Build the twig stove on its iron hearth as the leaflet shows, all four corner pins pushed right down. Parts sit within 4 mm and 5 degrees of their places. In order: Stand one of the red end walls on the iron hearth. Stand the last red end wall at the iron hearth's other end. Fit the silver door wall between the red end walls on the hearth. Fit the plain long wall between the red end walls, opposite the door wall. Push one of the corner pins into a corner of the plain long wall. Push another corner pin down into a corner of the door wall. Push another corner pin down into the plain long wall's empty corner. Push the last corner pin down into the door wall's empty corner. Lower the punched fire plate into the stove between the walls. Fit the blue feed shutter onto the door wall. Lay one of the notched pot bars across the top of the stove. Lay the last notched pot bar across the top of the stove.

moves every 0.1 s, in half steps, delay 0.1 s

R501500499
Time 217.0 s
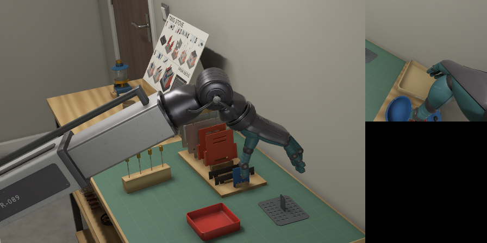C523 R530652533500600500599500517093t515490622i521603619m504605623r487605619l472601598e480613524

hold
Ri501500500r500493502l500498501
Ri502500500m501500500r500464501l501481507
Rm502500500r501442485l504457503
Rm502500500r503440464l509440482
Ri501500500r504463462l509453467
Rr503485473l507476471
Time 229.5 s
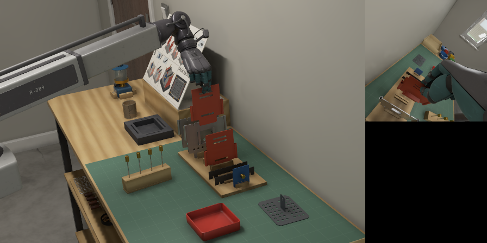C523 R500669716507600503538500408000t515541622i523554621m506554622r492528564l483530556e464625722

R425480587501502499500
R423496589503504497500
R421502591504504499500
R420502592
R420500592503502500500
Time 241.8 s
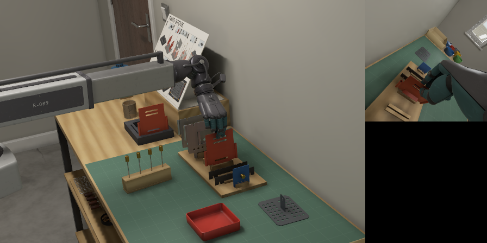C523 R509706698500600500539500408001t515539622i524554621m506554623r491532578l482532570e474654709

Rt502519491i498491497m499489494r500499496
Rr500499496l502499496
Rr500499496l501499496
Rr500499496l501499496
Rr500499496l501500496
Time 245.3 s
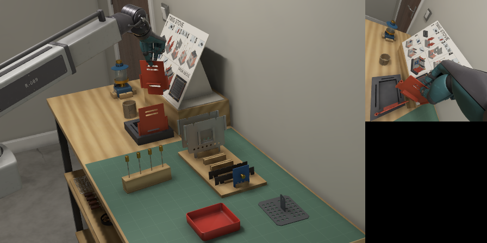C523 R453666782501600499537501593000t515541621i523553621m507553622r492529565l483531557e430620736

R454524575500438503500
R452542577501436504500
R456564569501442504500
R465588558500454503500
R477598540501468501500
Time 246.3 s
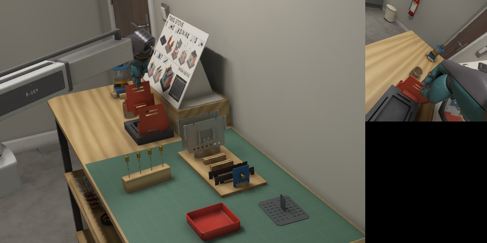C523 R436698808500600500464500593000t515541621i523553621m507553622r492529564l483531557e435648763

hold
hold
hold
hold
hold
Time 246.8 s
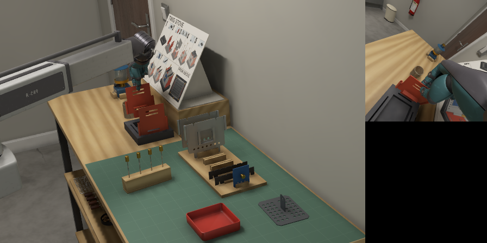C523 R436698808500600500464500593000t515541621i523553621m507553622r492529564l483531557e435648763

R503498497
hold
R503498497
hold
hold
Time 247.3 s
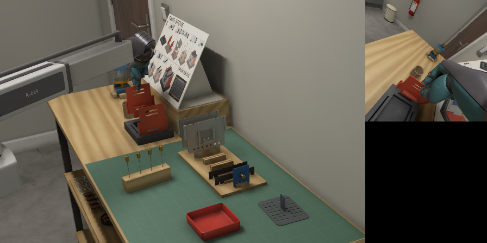C523 R436698808500600500464500593000t515541621i523553621m507553622r492529564l483531557e435648763

R499502496501498499500
R497506494503498497500
R496508496504498499500
R496506496504498499500
R499504496
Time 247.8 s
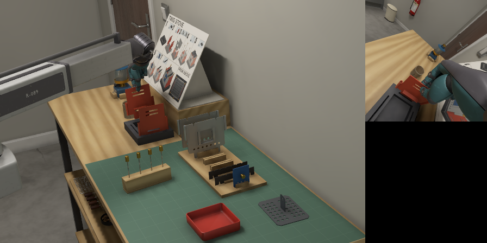C523 R435699807502600502463499593000t515541621i523553621m507553622r492529564l483531557e434649761

hold
hold
hold
R503500497t503518492i499494498m498489494l501500500
R503502497
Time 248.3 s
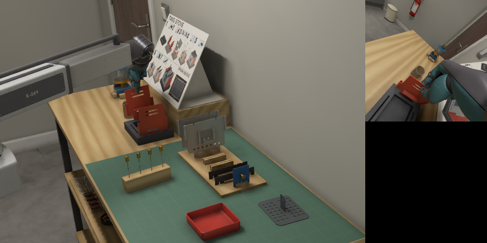C523 R435700807502600503463498593000t515541621i523553621m507553622r492529564l483531557e433650761

R503506497
R501508499m500491496
R501508499
R501508499
hold
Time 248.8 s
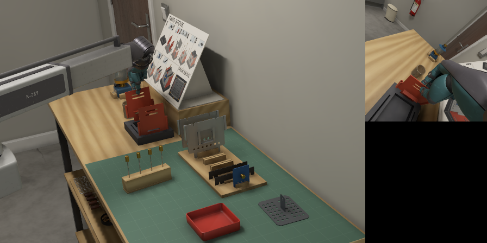C523 R435702807502600503463498593000t515541621i523553621m506553623r492528564l483531556e434652761

hold
hold
R507510504496500504500t501510496i499497499m500495497r500500499
R511520506494498509500t499500500i499500500m499500500r500500501l500500501
R510520504t500499500i500501500m500501500r499500500l499500500
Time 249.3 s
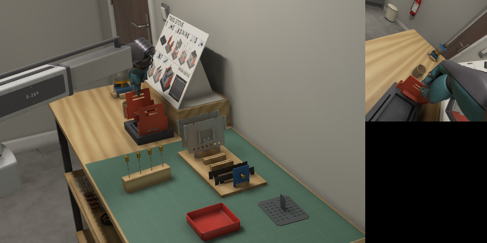C523 R436704807501600501463499593000t515540621i523553621m506553623r492528564l483531556e435653762

R504516501r500500499l501500500
R501508499t500500499i500501500m500501499r500500499l501500500
Rt500499500m500501500
Rt500495500i500505501m500505500r500500501l500500501
R501496499t500492500i500509502m500509500r499501505l500500505
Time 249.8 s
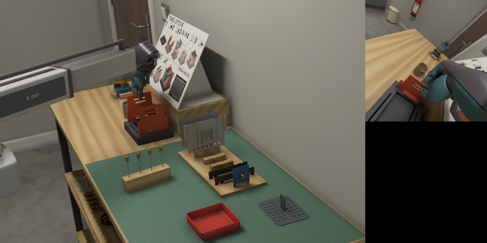C523 R437707808499600500462499592002t515538621i523555621m506555623r492528564l483531556e437656763

R501484499t500490500i501511502m500511500r499501506l500499507
R501470499t500494500r499503507l500501507
R506452491r500502507l500501505
R514440483r500501507
R530452462l500501502
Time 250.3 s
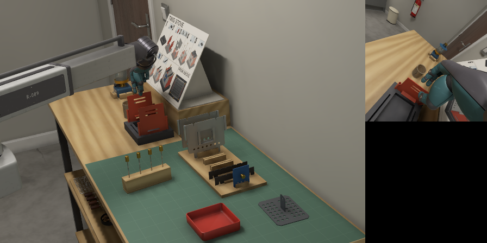C523 R437701807499600500462499592023t515528621i524567623m506567623r492531573l482531564e437650762

R546474439500500497500l500501506
R561490416501500496500
R570498404501500496500
R575502399501500496500
R576502398
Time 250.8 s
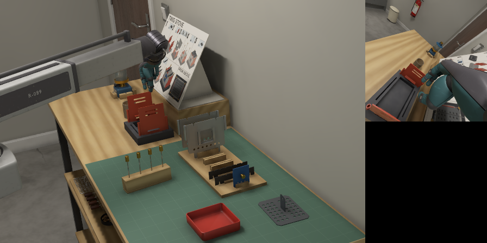C523 R452694787502600502462499592024t515528621i524567623m506567623r492531578l482532570e450644740

R575500397499500496500
R573500398500500494500
R575502399501500496500
R575502399501500496500
R575500399500500494500
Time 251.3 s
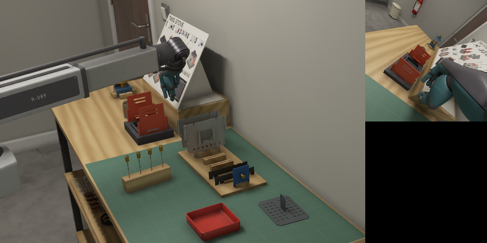C523 R471694761505600503462499592024t515528621i524567623m506567623r492531578l482532570e462644720

R573500401500500494500
R573502401500500494500
R570502404
R559504421500500497500
R545508440500500497500
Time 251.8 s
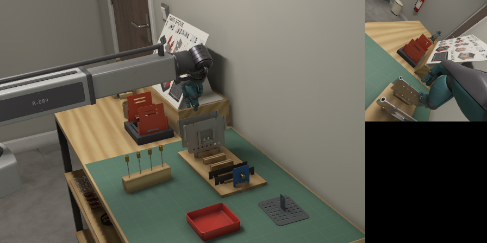C523 R493694731510599505462499592024t515528621i524567623m506567623r492531578l482532570e480645692

R527516465
R513520484499500499500
R504514496
hold
hold
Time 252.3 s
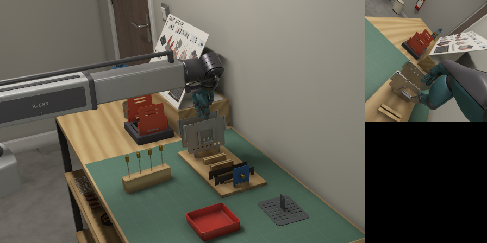C523 R498698725511599505462500592024t515528621i524567623m506567623r492531578l482532570e483648688

hold
hold
hold
R500500503
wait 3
R501508499t500502501i500495500m501497500
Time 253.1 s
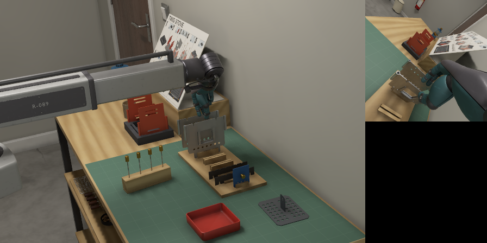C523 R498698725511599504462500592024t515528621i524567623m506567623r492531578l482532570e483648689

R501516499t500504501m501496500
R503526497t500501500i500498500m500499500
R503534497t501507498i499496499m500497499r500500498l500501500
R501530499t500502500i500499500m500499500r500500499l500501501
R500518500
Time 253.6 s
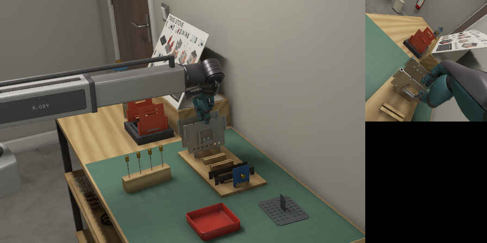C523 R498704724511599504462500592017t515532622i524562623m506564623r492531578l482532570e484653688

R500508500l500500501
Ri500501500
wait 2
Rt500504500i500496499m500497500
Rt500506500i500494499m500495500
Ri500496499m500495500
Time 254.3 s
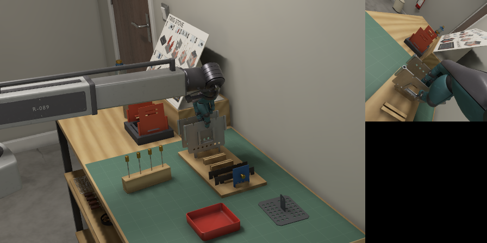C523 R498706724511599504462500592011t515534622i524560622m507562623r492531578l482532570e484655688

Rt500505500i500499500m500495500
Rt500505500i500498500m500495500
Rt500505500i500495499m500495500
Rt500502500m500497500
Rt500505498i499499500m499497499
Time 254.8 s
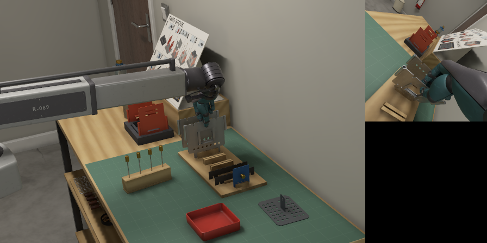C523 R498706724511599504462500592000t515540623i524556621m507555623r492531578l482532570e484655688

Rt501513494i499497499m499494497r500499497l501500498
Rt503521490i498493498m499491495r500499496l501499496
Rt503521489i498491497m499489494r500499496l502499496
R500494500t503521490i498490497m499488494r500499496l502499496
R500482500r500499496l501500496
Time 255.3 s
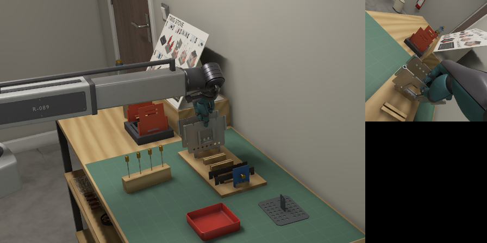C523 R498706724511599504462500592000t515542622i524554621m506554623r492530575l483531567e484655688

R500464500501500499500r500499496l501499496
R500442500i498492497r500499496l501499496
R500418500501500496500r500499496l501500496
R500400500504500493500r500499496
R496390501506502491500r500499496
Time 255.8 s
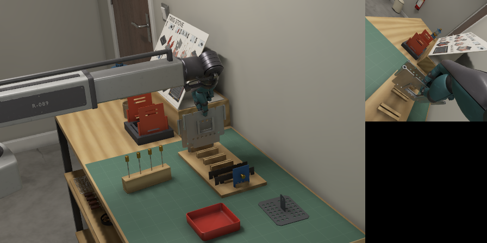C523 R498693724513599505462500592000t515542622i524554621m506554623r492529570l484530560e483644687

R490386507506506491500r500500496l500500498
R476398521504516493500
R458420540504528496500
R438450557503540500500r500500497
R421476571501552501500
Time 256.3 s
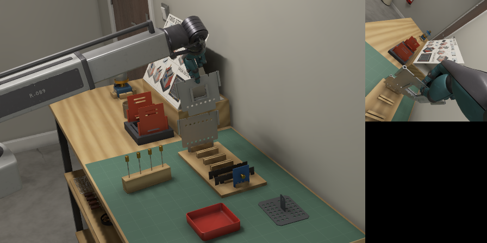C523 R493666729521598507474498596000t515542622i524554621m506554623r492528566l484531557e471621689

R414490578501558504500
R410496579501558504500
R413500579503558503500
R413500579503560503500
R413498579503560506500
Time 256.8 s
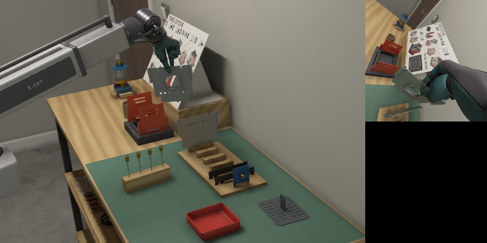C523 R467663751519598497532497595000t515542622i524554621m506554623r492528564l484531556e430619712

R413498579503560506500
R414500578501560504500
R414500578501560504500
R418508577503556506500
R425524570503552506500
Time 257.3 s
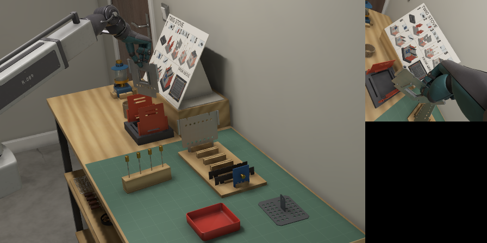C523 R444663771511599490575498567000t515542622i524554621m506554623r492528564l484531556e407618734

R439550555501544504500
R459580538500530503500
R479592521501518501500
R493588507
R500570500
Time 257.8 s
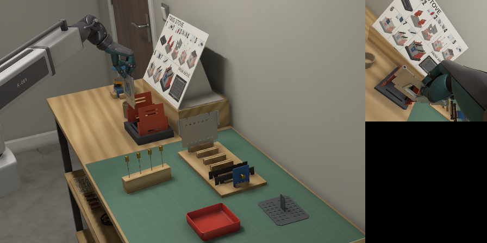C523 R429679784505599489593500537000t515542622i524554621m506554623r492528564l484531556e392632753

R503544497
R504522499
R501508499
hold
hold
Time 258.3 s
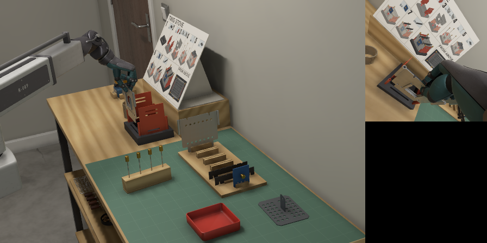C523 R429691784505599489593500536000t515542622i524554621m506554623r492528564l484531556e392641753

hold
hold
hold
R506498497
hold
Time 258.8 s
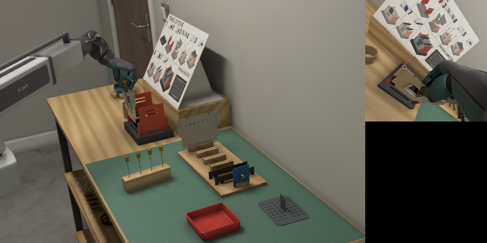C523 R429691784505599489593500536000t515542622i524554621m506554623r492528564l484531556e392641753

hold
hold
R504506501499500501500
R506512503t502521490m499488494r499501498
R506518503499500501500
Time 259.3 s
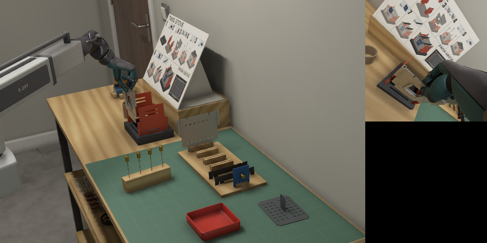C523 R429691784504599489593500536000t515542622i524554621m506554623r492528564l484531556e393642753

R504524501
R506528503497500500500
R504530504496500499500
R504524504496500499500
R503516503
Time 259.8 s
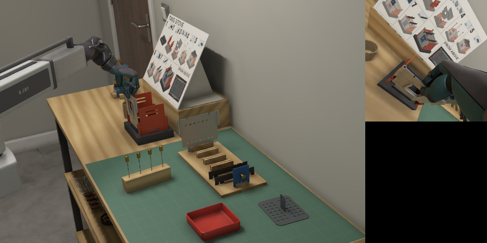C523 R430698785504599486593501536000t515542622i524554621m506554623r492529564l483531556e394647755

R501508501
hold
hold
R501502499
R500504500
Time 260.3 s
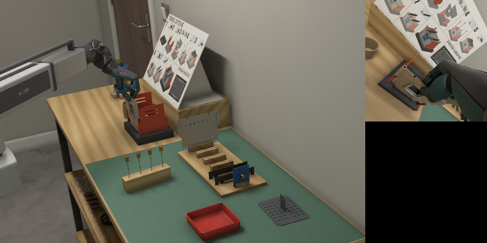C523 R430701786505599485593501536000t515542622i524554621m506554623r492529564l483531556e394649756

R500506500
R503506500
R503508500
R501508499
R501504499
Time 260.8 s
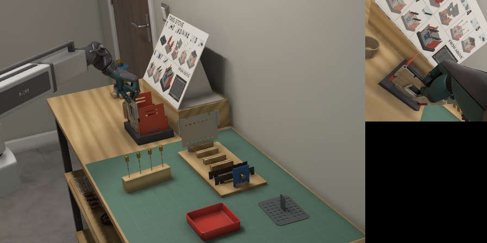C523 R430703786505599485593501536000t515542622i524554621m506554623r492529564l483531556e393652757

hold
hold
R504510496501500501500t501511496i499496499m500494497r500500499
R506520491504500501500t501500500i500501500m500499500r500500501l501500500
R504522493t500499500m500501500r499500500l500500499
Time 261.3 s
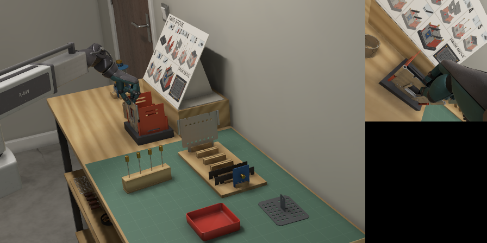C523 R430706785504599486593501536000t515541623i524554621m507554623r492528564l483531556e394654755

R503516497r500500499l499500500
R501508499t500500499i500501500m500501499r500500499l500500501
Rt500500499m500501499l500500501
R503498500t500496499i500505501m500505500r500500501l501500501
R503494500t500491499i500508501m500508500r500501505l500500506
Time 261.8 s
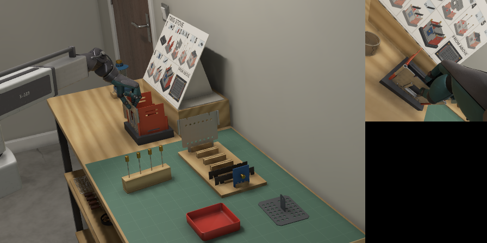C523 R430708785504599487593501536003t515539622i524557622m506557623r492528565l483531556e394656755

R503486500t500490500i500510501m500510500r500501505l500501510
R503472497l500501507
R508452494501504501500r499502505l500500506
R516442487503510500500t500498500r499502505l500500505
R534454474501524499500
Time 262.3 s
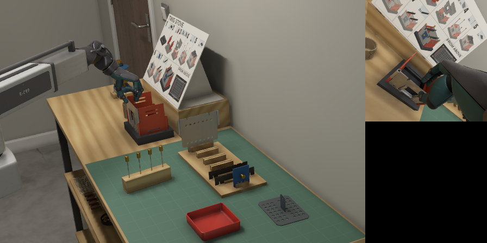C523 R432698784503599488594501533023t515529622i524567623m506567623r491531574l482531566e395647754

R555474459501538499500r500501503
R573490446504550499500r500500502l500501502
R586498436506558497500
R590500432504560496500r500500501l500501502
R590502432503562497500
